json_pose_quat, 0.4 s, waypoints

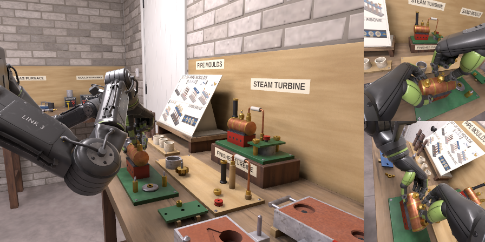R 458 13 979, 1 0 -100, 70 72 1, 5, tips 14 33 125, 15 62 126, 7 45 70, -9 41 62, -22 40 56. L 458 56 939, 1 -69 -72, -100 -1 0, 44, tips 15 -16 125, 21 -74 125, 3 -76 126, -13 -69 122, -27 -71 109. Camera 252 -819 1196, 40 90 -18, 91 -41 -1
{"right": {"position": [0.458, 0.013, 0.979], "rotation": [0.003, 0.376, 0.926, 0.003], "gripper": 0.005, "thumb": [0.014, 0.033, 0.125], "index": [0.015, 0.062, 0.126], "middle": [0.007, 0.045, 0.070], "ring": [-0.009, 0.041, 0.062], "little": [-0.022, 0.040, 0.056]}, "left": {"position": [0.458, 0.056, 0.939], "rotation": [0.262, 0.660, -0.652, 0.265], "gripper": 0.044, "thumb": [0.015, -0.016, 0.125], "index": [0.021, -0.074, 0.125], "middle": [0.003, -0.076, 0.126], "ring": [-0.013, -0.069, 0.122], "little": [-0.027, -0.071, 0.109]}}

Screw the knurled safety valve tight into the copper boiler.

{"right": {"position": [0.457, 0.014, 0.979], "rotation": [-0.001, 0.376, 0.927, 0.008], "gripper": 0.012, "thumb": [0.013, 0.029, 0.125], "index": [0.019, 0.066, 0.126], "middle": [0.007, 0.045, 0.069], "ring": [-0.010, 0.041, 0.062], "little": [-0.021, 0.040, 0.056]}, "left": {"gripper": 0.029, "thumb": [0.014, -0.030, 0.123], "index": [0.021, -0.067, 0.125], "middle": [0.003, -0.071, 0.125], "ring": [-0.012, -0.068, 0.122]}}
